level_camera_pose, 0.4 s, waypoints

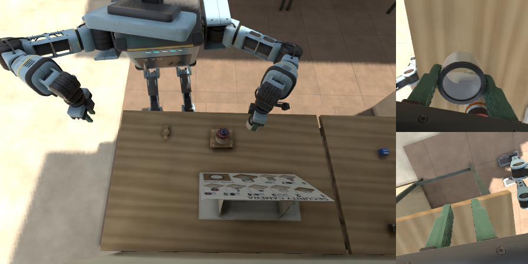R -417 855 451, 1 100 0, 7 0 100, 27. L 263 884 448, 1 100 0, -25 0 -97, 58. Base. Camera 1016, 2 91 41, 100 -2 0
R396714363501600500507500600027 L566721362501600500475500403058 B500500500

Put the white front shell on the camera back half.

L538712355500600500516500401052
